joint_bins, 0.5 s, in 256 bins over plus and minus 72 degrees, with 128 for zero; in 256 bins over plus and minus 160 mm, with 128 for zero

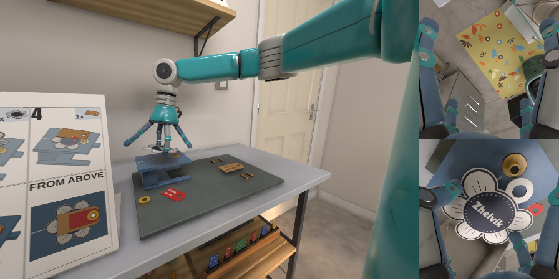R joints 83 59 -77 82 101 -77 -125, 548 -271 937, 5 15 -99, -96 27 0, 77, tips 0 -45 124, 92 0 113, 0 45 123, -94 0 111. L joints 91 80 -51 122 -60 105 -21, 335 278 1127, 0 -1 -100, 0 -100 1, 126, tips 0 73 123, 73 0 123, 0 -73 123, -73 0 123. Torso joints 413. Base. Head -46 13. Camera 142 -67 1061, 68 -70 -22, -71 -70 0

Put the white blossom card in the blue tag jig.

130 128 124 128 130 130 127 148 128 127 128 128 128 128 128 129 128 128 128 128 128 128 128 128 128 128 128 255 128 128 128 128 128 128 128 128 128 128 128 128 127 128 128 128 128 128
